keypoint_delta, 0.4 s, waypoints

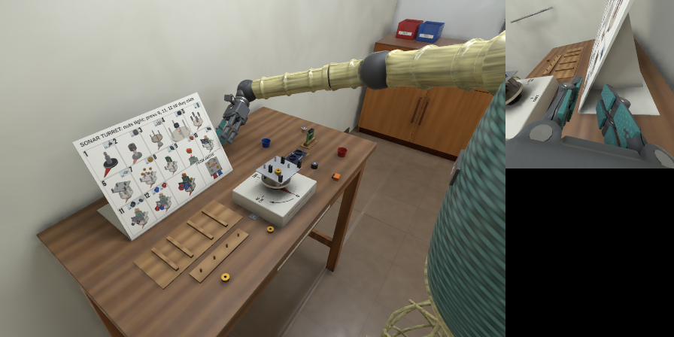R -106 539 923, -38 43 -82, -68 48 56, 36. Base. Camera 648, 0 59 81, 100 0 0

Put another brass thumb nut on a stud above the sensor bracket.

R506458519488593561502567587 B500500500
